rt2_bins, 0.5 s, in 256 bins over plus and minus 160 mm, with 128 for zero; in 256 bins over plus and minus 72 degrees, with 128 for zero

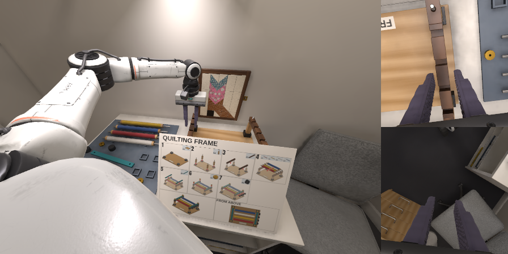R 320 -360 324, 0 0 -100, 61 79 0, 34. L 518 374 153, 0 0 -100, -53 85 0, 34. Base. Head 40 40. Camera 135 55 553, 58 49 -64, 64 -76 0

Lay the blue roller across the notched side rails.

0 128 128 128 128 128 128 187 107 181 132 128 128 159 173 128 128 128 128 128
